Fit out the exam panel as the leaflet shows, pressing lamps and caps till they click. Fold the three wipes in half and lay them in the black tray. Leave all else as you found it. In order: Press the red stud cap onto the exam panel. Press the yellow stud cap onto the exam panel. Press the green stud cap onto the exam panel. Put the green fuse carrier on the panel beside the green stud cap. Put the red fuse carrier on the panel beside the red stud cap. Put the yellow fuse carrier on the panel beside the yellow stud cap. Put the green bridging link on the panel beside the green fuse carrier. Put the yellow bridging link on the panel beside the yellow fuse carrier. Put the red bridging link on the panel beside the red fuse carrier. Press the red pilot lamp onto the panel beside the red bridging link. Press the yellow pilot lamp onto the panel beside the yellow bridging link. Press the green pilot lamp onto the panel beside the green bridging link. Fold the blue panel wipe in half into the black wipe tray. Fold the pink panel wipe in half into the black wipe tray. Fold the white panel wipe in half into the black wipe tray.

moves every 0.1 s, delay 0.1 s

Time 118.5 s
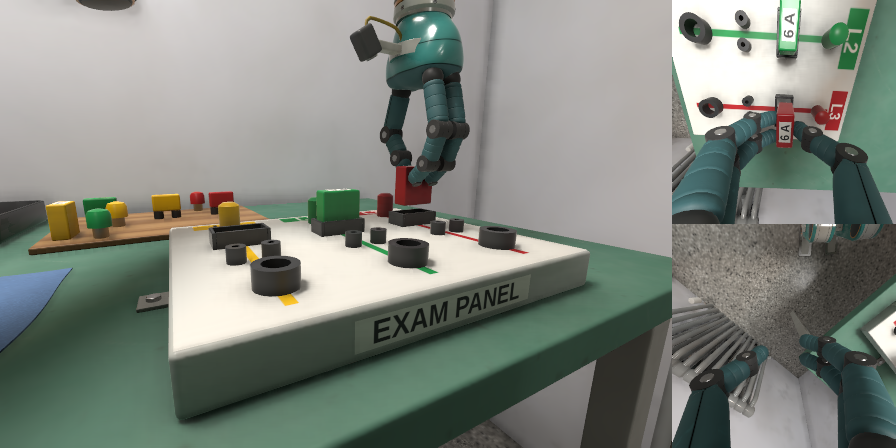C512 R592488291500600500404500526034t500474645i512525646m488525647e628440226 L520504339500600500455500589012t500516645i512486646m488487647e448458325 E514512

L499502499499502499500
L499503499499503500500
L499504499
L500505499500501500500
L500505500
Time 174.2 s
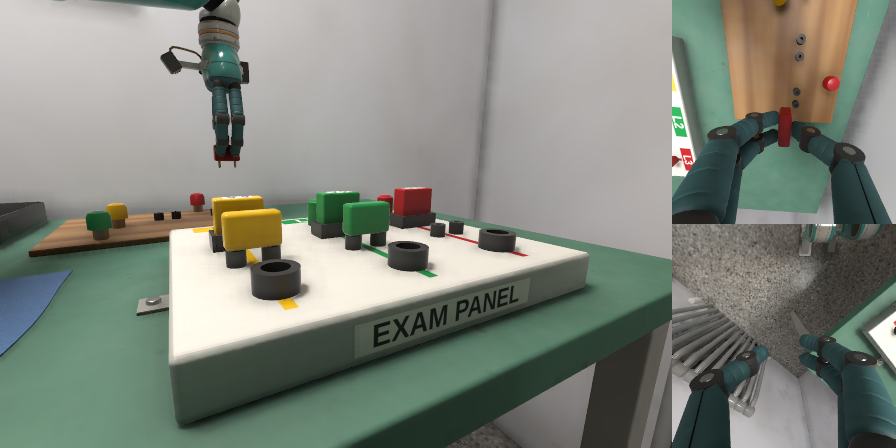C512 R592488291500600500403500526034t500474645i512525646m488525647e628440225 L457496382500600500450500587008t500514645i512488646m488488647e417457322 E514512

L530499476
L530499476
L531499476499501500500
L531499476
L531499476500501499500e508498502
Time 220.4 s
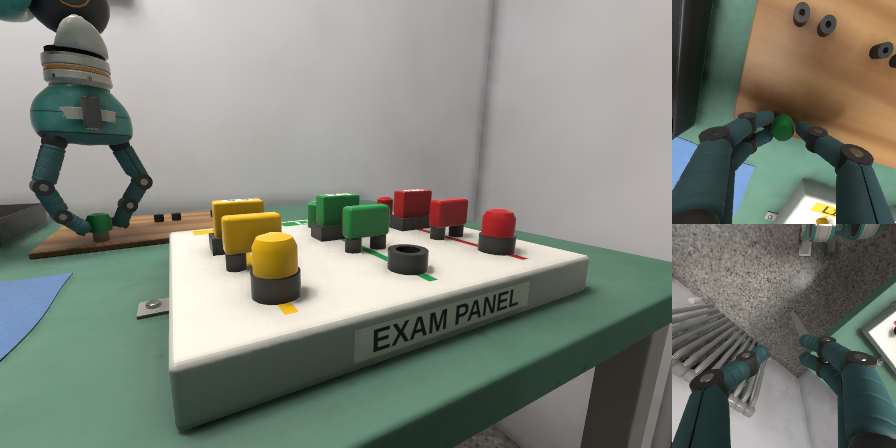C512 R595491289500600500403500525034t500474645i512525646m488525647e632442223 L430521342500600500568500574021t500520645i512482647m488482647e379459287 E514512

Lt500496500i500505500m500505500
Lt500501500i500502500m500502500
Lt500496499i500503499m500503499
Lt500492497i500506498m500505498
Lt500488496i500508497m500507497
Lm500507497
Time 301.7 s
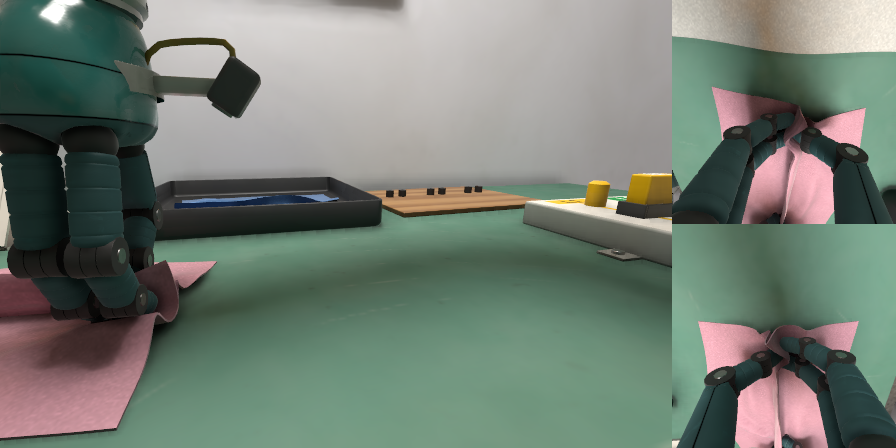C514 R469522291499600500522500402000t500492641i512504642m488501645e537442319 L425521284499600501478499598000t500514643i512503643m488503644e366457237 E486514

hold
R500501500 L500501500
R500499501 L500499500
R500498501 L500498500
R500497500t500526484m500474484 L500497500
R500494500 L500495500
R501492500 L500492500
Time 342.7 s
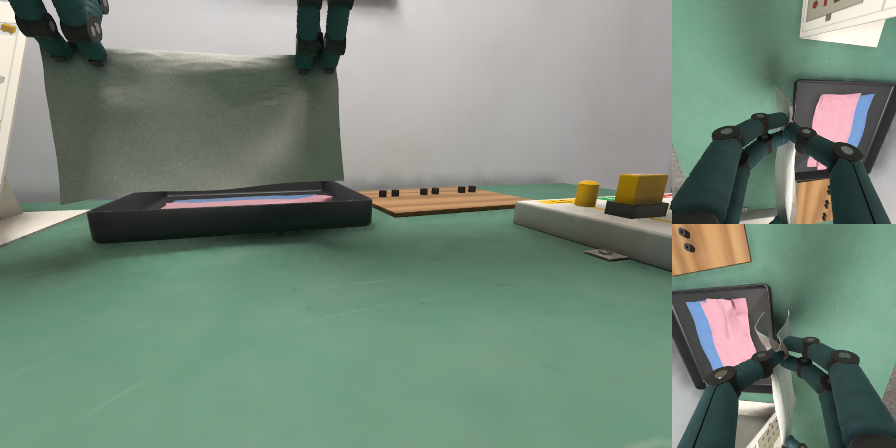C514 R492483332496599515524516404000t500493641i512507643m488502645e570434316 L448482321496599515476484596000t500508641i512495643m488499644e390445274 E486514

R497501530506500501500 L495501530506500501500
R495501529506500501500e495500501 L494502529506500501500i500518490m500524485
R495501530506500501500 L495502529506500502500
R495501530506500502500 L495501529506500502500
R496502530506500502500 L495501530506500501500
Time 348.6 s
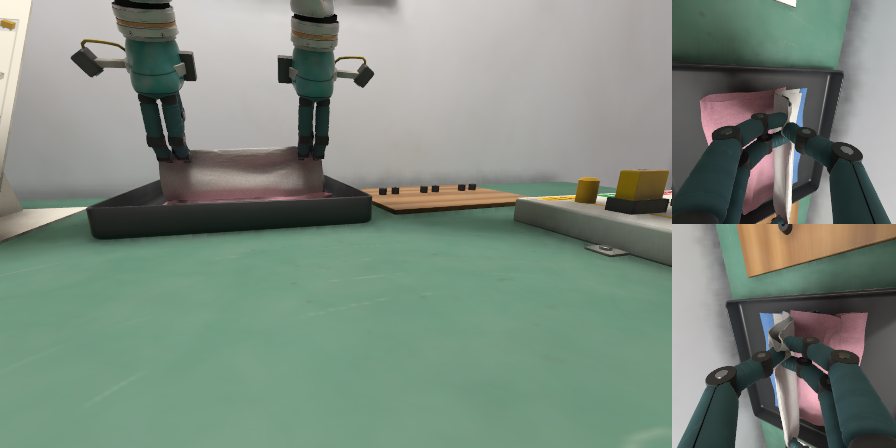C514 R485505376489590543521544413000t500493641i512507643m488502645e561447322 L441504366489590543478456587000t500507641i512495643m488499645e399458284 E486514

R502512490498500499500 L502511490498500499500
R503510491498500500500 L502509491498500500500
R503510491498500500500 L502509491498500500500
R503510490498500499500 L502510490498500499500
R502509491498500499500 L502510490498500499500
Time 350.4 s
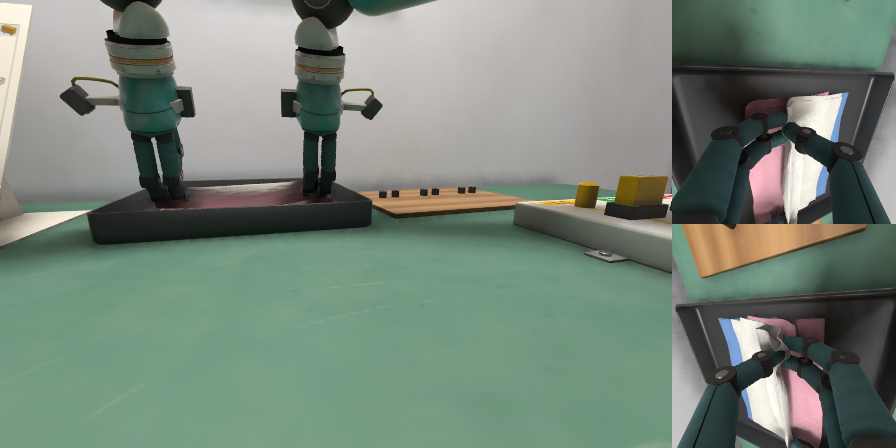C514 R487517366491593537522538410000t500491642i512510644m488506645e565452322 L443516355490592537478462590000t500509642i512492644m488494645e395462282 E486514

Rt500490503i500508502m500512501 Lt500510502i500491501m500488501
Rt500497501i500503501m500504501 Lt500503501m500496500
hold
Rm500499500 Lt500499500
hold
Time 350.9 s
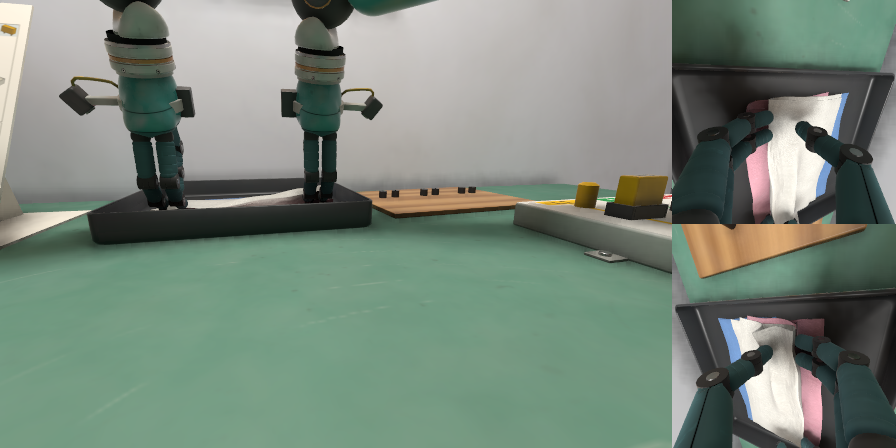C514 R487517366491593537522538410023t500479646i512520647m488520647e565452322 L443516355490592537478462590024t500521646i512480646m488480646e395462282 E486514

L500500500499500499500
hold
R500500499499500500500 L500500499499500500500i500501500
R501500498497500499500 L501500498498500500500
R501500496496500499500 L501500497496500499500
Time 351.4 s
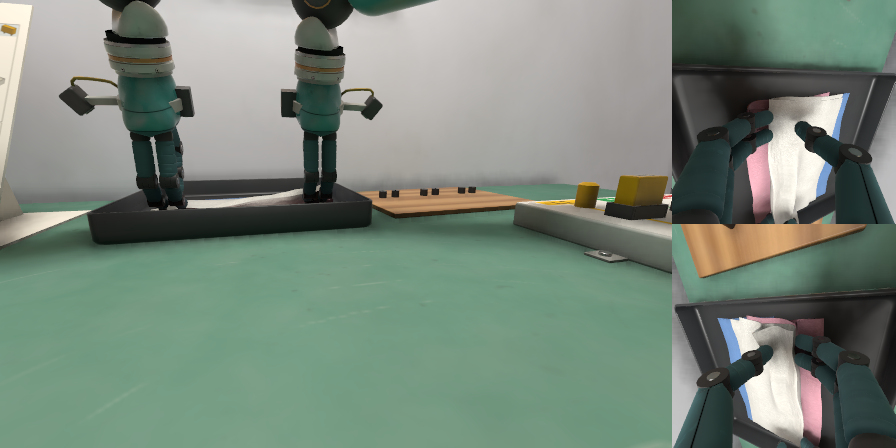C514 R488517366491593536522537410023t500479646i512520647m488519646e564452322 L443516355491593535478463590023t500520645i512481646m488480646e395462282 E486514

R501500495494500499500 L501500496494500498500
R501500494493500498500 L502500495493500498500
R501500493492500498500 L502500494492500498500
R502500493491500498500 L501499493491500498500
R502500494491499498500 L501499493491500498500
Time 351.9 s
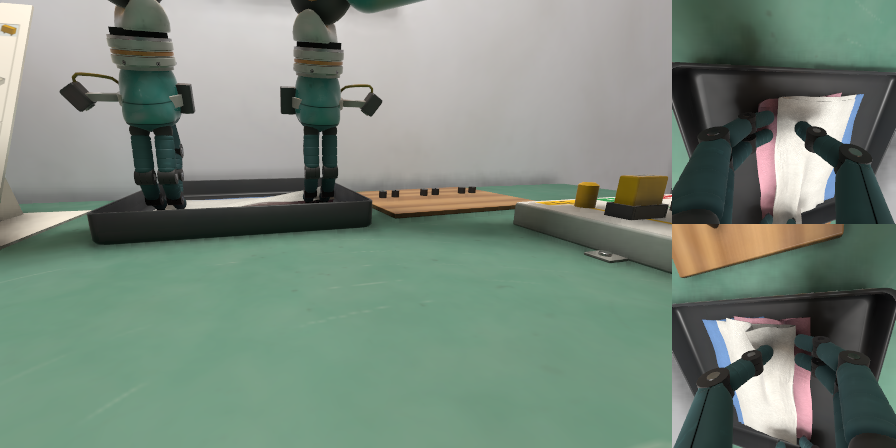C514 R488517362495597524523524406023t500479646i512520647m488519646e562452323 L444516352494597523477476594023t500520645i512481646m488480646e397462283 E486514

R501499494491499498500 L502499494492500498500
R501499494491500498500 L502499495492500498500
R501498494492500498500 L501498495492500498500
R501497494493500499500 L502497494492500498500
R501495493494500499500 L502495493493500498500
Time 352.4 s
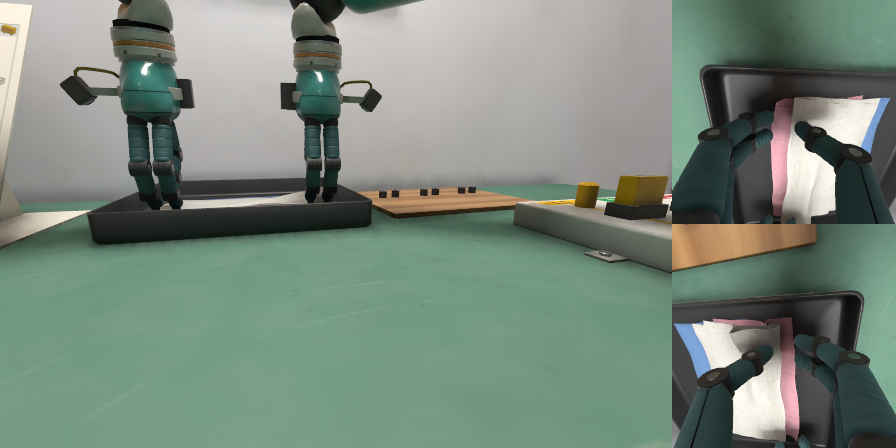C514 R489516359498600508524508403023t500479646i512520647m488519646e559453323 L445515348498600508476492597023t500520645i512481646m488480646e401462285 E486514

R501494493496500499500 L502494493495500499500
R501493494497500499500 L501493494497500499500
R502492495497500499500 L501493495498500499500
R501492496 L501492496498500500500
R501492497499500500500 L501491497
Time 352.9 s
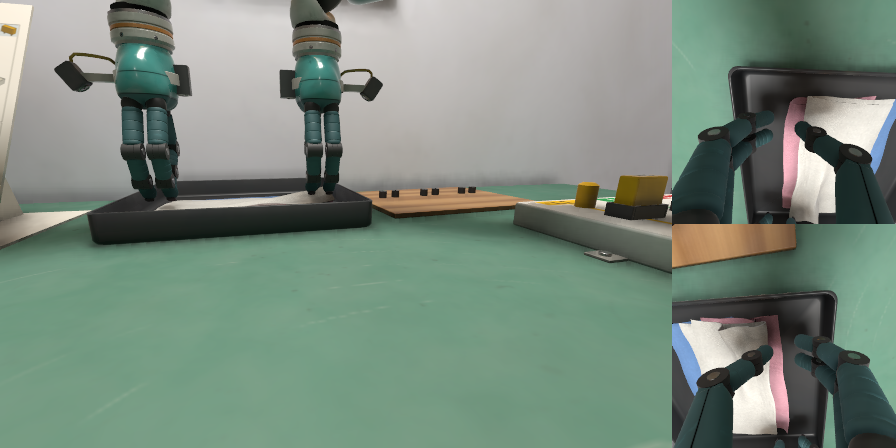C514 R490513355500600501524501403023t500479646i512520647m488519646e559452323 L446512345501600501476500597023t500520645i512481646m488480646e401461285 E486514

R501491498 L500491498
R501490498 L500491498
R500491499 L500491499
R500492499e498493499 L500491499
R500493499 L500493500
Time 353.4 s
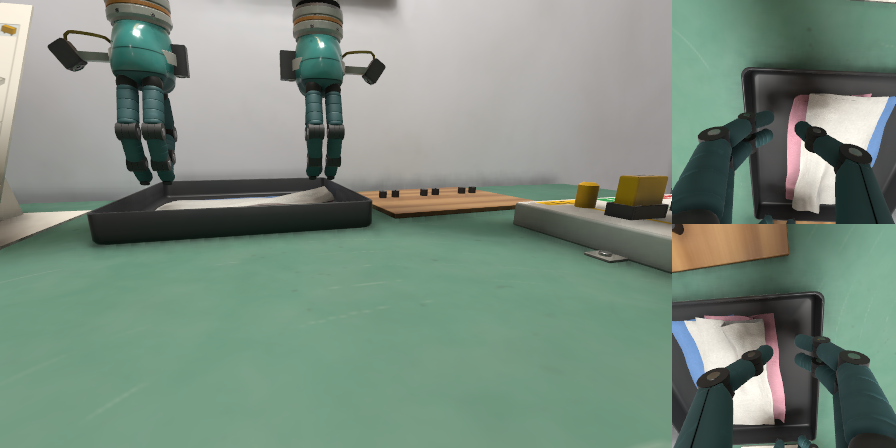C514 R491508354500600500524500403023t500479646i512520647m488519646e559449322 L446507344500600500476500597023t500520645i512481646m488480646e401458285 E486514

R500495499 L500495500
R500497500 L501497500
R500498500
hold
hold
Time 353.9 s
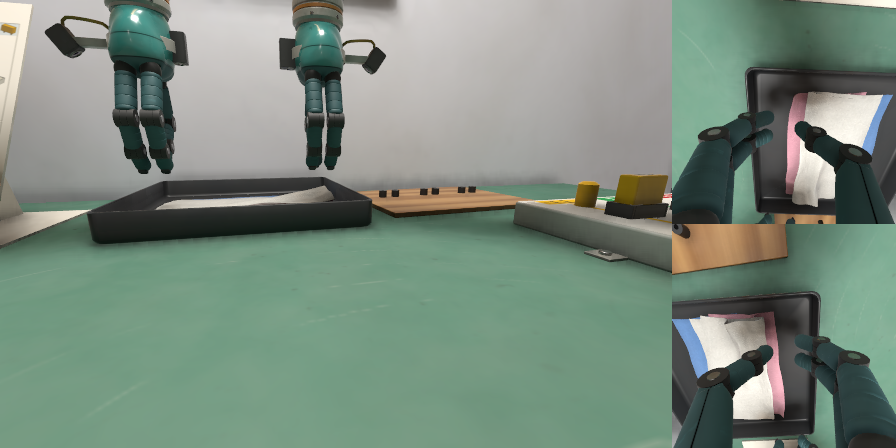C514 R491506354500600500524500403023t500479646i512520647m488519646e559448322 L446504344500600500476500597023t500520645i512481646m488480646e401457285 E486514

hold
R500501501
R499501503
R498501508501500500500
R497502514502501501500
R497503518503501501500
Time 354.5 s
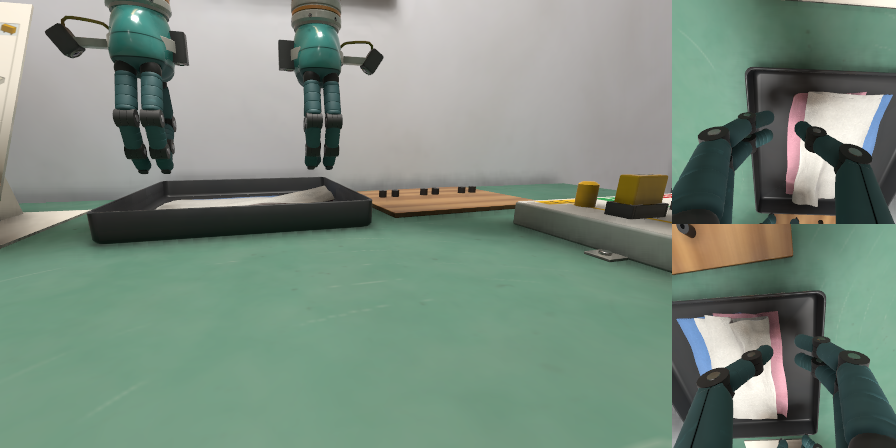C514 R490506358500600502524502403023t500479646i512520647m488519646e557448322 L446504344500600500476500597023t500520645i512481646m488480646e401457285 E486514

R496503521504501501500 L500499500
R495503523504501501500
R496503523504501501500
R496503522504501501500
R495503523504501501500
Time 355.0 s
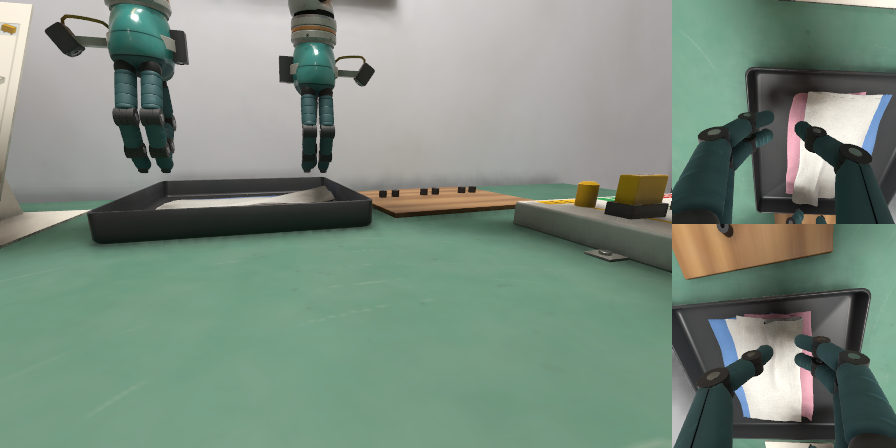C514 R487508370498600508522508403023t500479646i512520647m488519646e551451323 L446504344500600500476500597023t500520645i512481646m488480646e401457285 E486514

R495504523504501501500
R496504523504501501500
R496504523504500501500
R496506522503500501500
R496511517503500501500
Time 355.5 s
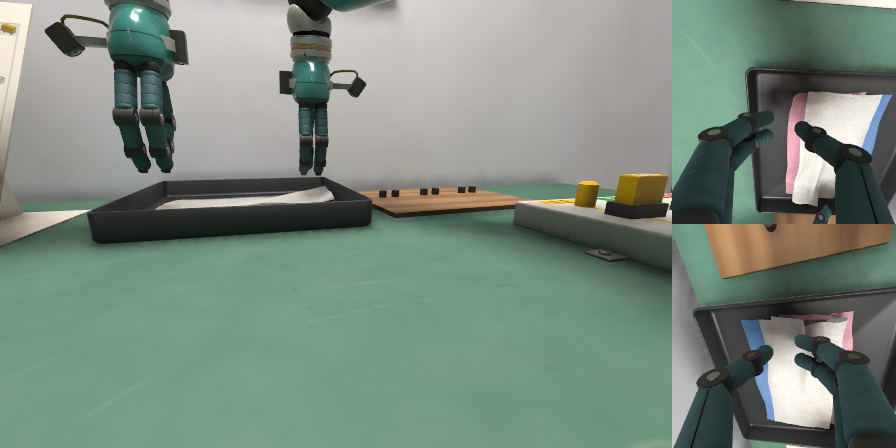C514 R485510383496599514521515403023t500479646i512520647m488519646e542454323 L446504344500600500476500597023t500520645i512481646m488480646e401457285 E486514

R497516512
R499517507
R500515502501500500500
R500509500
R500505499
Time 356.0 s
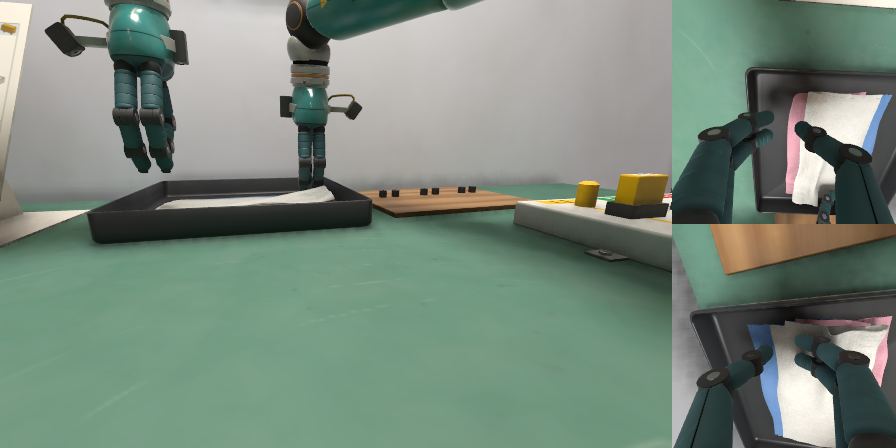C514 R484517386496599517521517404023t500479646i512520647m488519646e540459323 L446504344500600500476500597023t500520645i512481646m488480646e401457285 E486514

hold
hold
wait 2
R500501500
R500502500
R500503500
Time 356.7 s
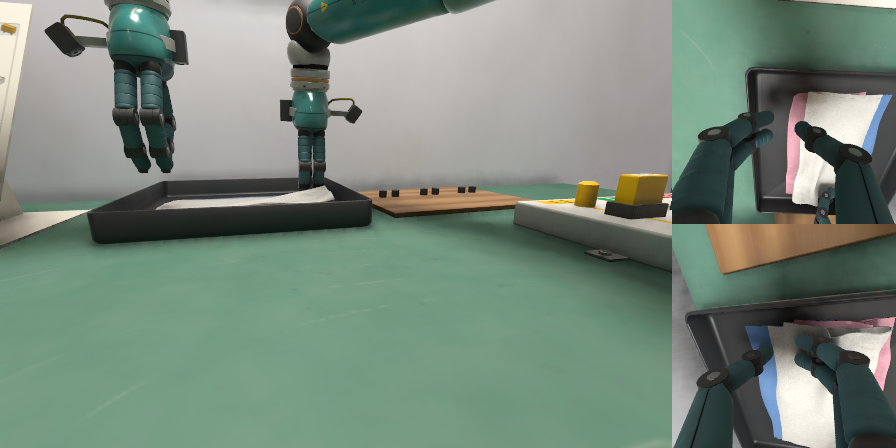C514 R484518386496599517521517404023t500479646i512520647m488519646e540459323 L446504344500600500476500597023t500520645i512481646m488480646e401457285 E486514

R500502500
hold
R500501500
hold
hold
R500501500
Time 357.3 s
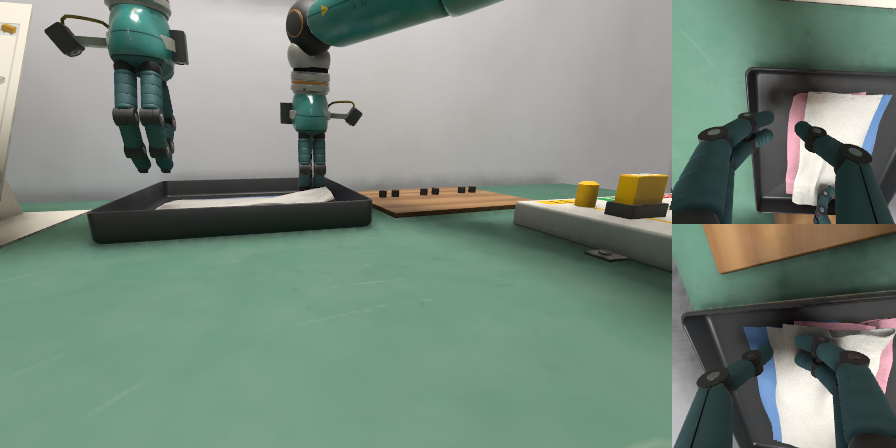C514 R484519386496599517521517404023t500479646i512520647m488519646e540459323 L446504344500600500476500597023t500520645i512481646m488480646e401457285 E486514

Ri500499500
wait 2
R500500501
R499500503500499500500
R498501504500498500500
R498501505500497499500
R497501506500496499500
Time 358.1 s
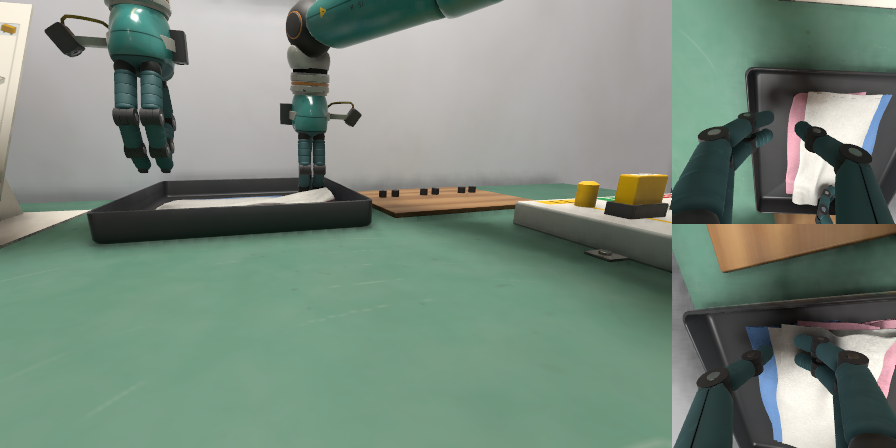C514 R483519387496599516522517404022t500479646i512519647m488519646e539460323 L446504344500600500476500597023t500520645i512481646m488480646e401457285 E486514

R497501507501496500500
R498501506501497500500
R499501505i500501500
R498501503500499500500
R499500501
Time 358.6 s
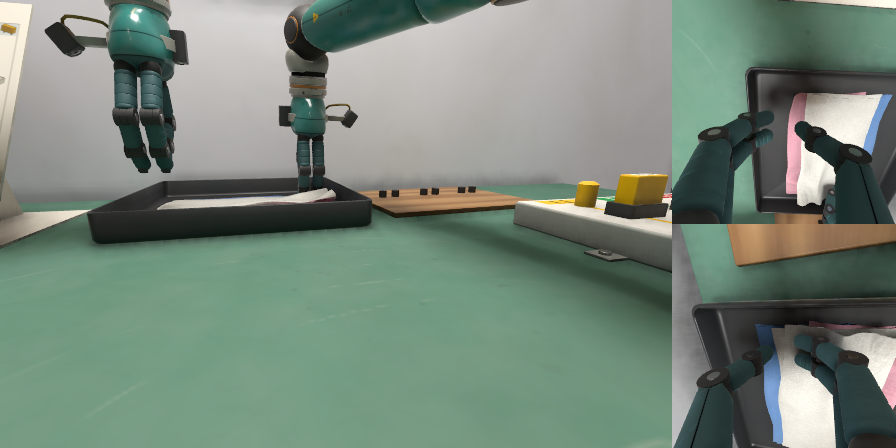C514 R482520390496598517528517406022t500479646i512519647m488519646e533462322 L446504344500600500476500597023t500520645i512481646m488480646e401457285 E486514

hold
hold
hold
R500498500
R500495500
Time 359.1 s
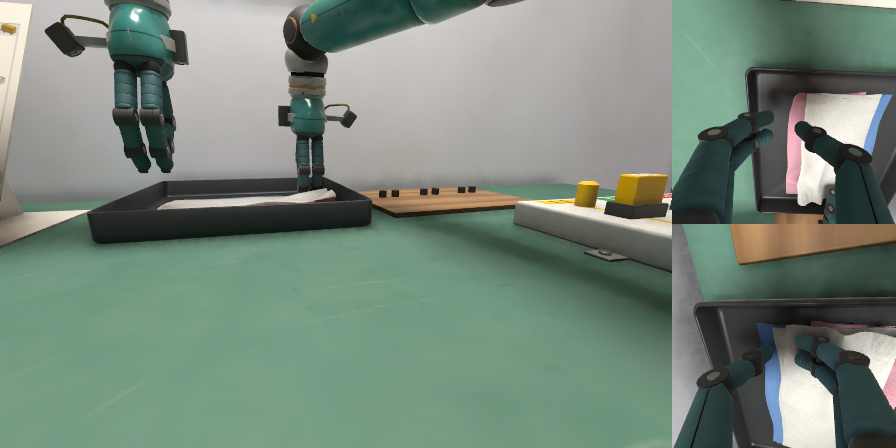C514 R482520390496599517528517406023t500479646i512519647m488519646e532462321 L446504344500600500476500597023t500520645i512481646m488480646e401457285 E486514

R500489500
R500484500
R501482497499500500500
R501484493498500499500
R503489489496501499500
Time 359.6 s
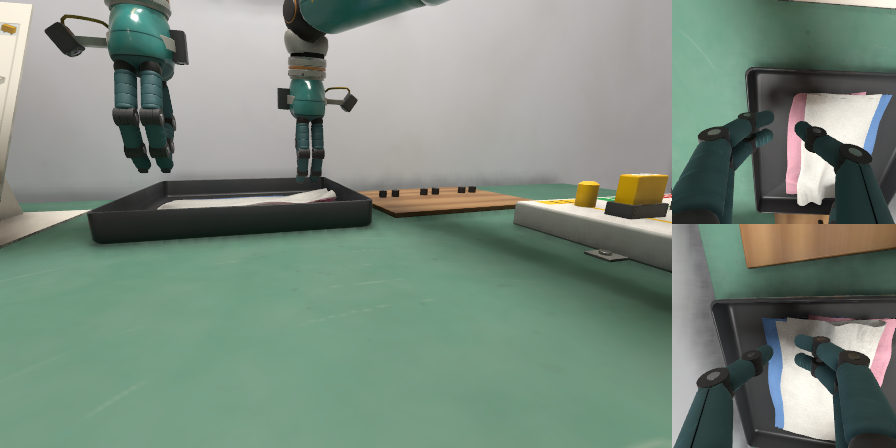C514 R482512388496599515528516405023t500479646i512519647m488519646e532458321 L446504344500600500476500597023t500520645i512481646m488480646e401457285 E486514

R504493485494502498500
R504495484493502498500
R503496484493502499500
R503498488495502499500
R502499493497501499500
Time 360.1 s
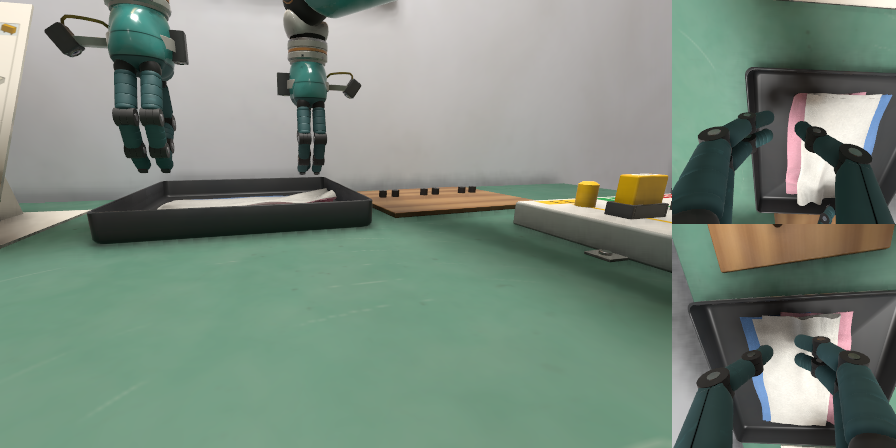C514 R484509381499600505525505403023t500479646i512519647m488519646e534456321 L446504344500600500476500597023t500520645i512481646m488480646e401457285 E486514

hold
R500500499
hold
hold
R501500499t500496500i500504500m500504500
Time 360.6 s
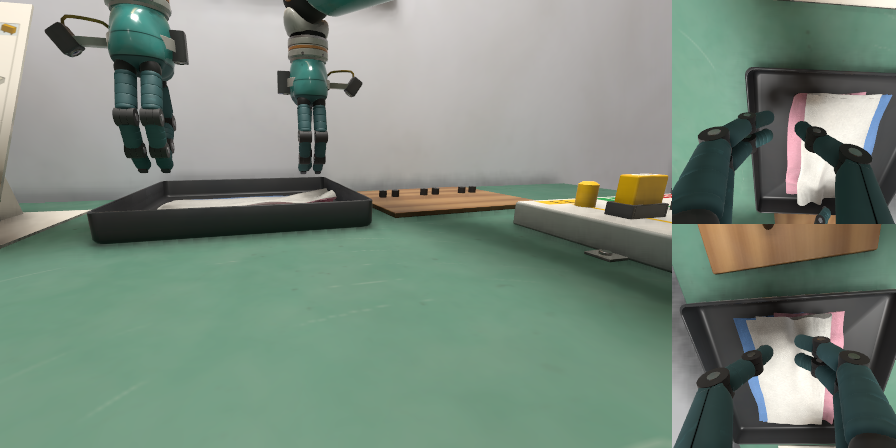C514 R485509380500600504525504403023t500479646i512519647m488519646e535455322 L446504344500600500476500597023t500520645i512481646m488480646e401457285 E486514

R501501498t500488500i500512500m500512500
R503503496m500512500
R506504494
R507505493
R506506493
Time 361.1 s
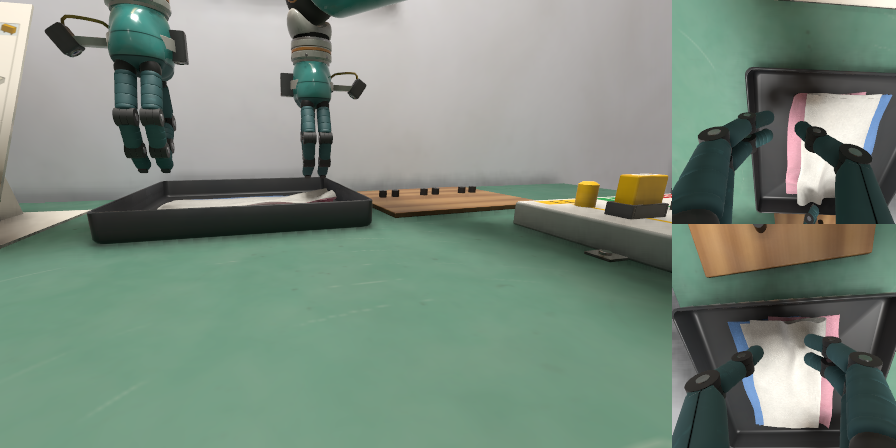C514 R487511377500600504525504403046t500468646i512531647m488531647e542455323 L446504344500600500476500597023t500520645i512481646m488480646e401457285 E486514

R504508495
R502511497
R501512499
R501512500
R501511500
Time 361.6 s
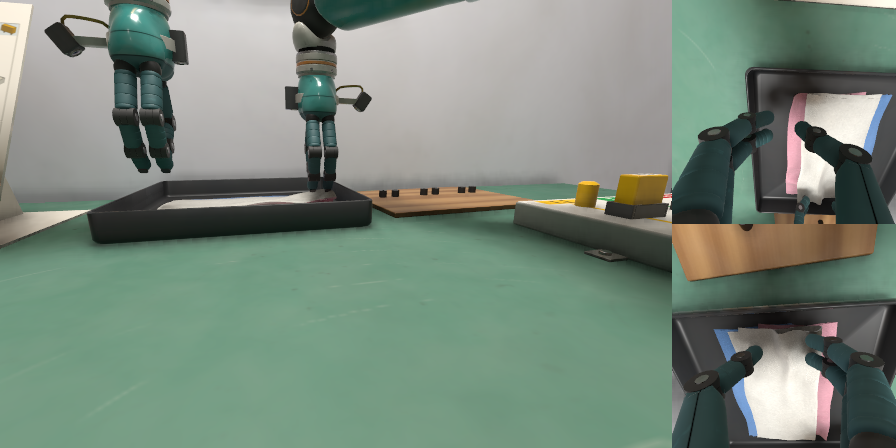C514 R488516376499600504525504403047t500467646i512531647m488532647e545457324 L446504344500600500476500597023t500520645i512481646m488480646e401457285 E486514

R500510500
R500507500
R500504500
R500501500500501500500
hold
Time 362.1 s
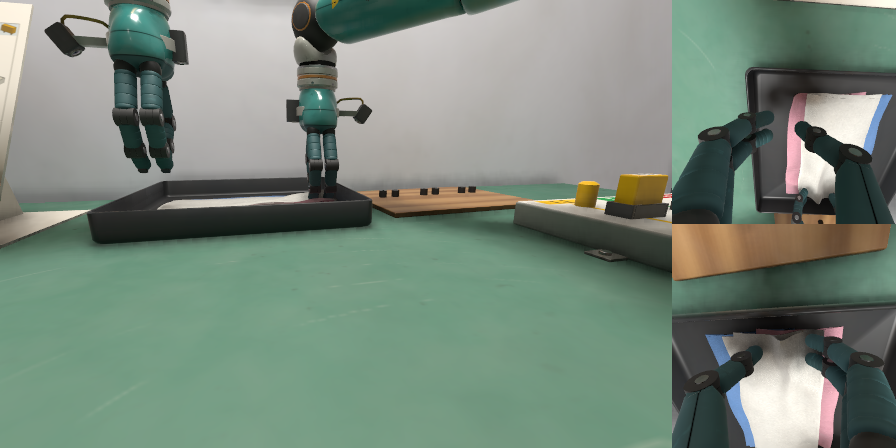C514 R488519376499600504524504403047t500467646i512531647m488532647e546459324 L446504344500600500476500597023t500520645i512481646m488480646e401457285 E486514

R500500500
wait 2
R500502500i500501500
R500503500
hold
R500502500
